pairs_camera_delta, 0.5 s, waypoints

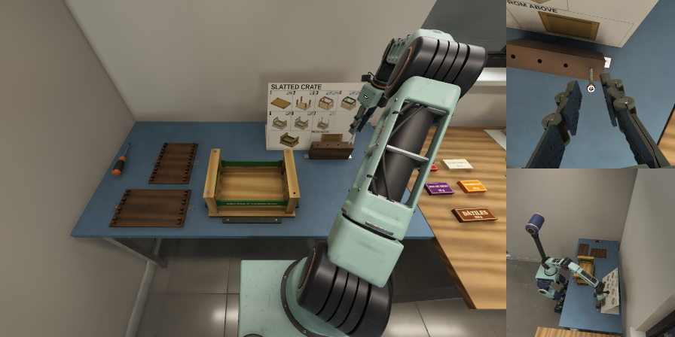R 423 -166 780, 0 61 79, 91 -33 26, 28. Base. Head 0 53. Camera 688, 0 -61 -79

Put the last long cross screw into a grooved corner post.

position x=+0 y=+0 z=-1 rotation rx=+0.0 ry=+0.7 rz=+0.5 grip=-27 | base forward=+0 left=+0 turn_left=+0.0
